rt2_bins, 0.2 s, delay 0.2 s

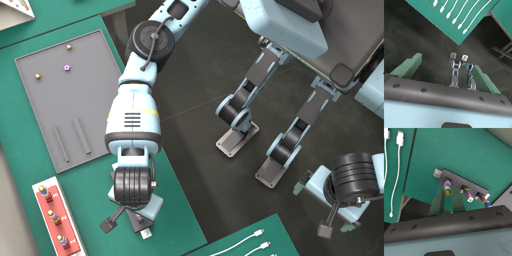R 655 -32 901, 0 0 -100, 24 -97 0, 17. L 426 284 1056, 0 0 -100, 0 -100 0, 110. Base. Camera 833 216 2099, -32 -22 -92, -64 76 4

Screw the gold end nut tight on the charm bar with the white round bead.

0 128 128 128 128 128 129 237 128 128 128 128 128 128 0 128 128 128
